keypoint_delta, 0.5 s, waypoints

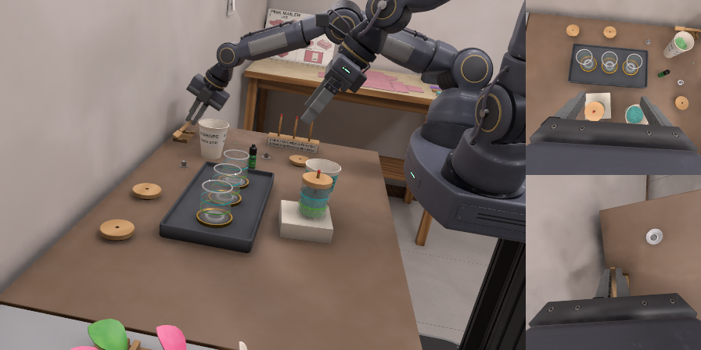R -155 420 1359, -43 90 7, 89 44 -13, 9. L 121 232 902, -47 88 7, 15 0 99, 100. Base. Camera 462, 5 39 92, 99 -12 0

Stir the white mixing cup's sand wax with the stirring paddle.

R502521500487493501508504498 L500500500 B500500500
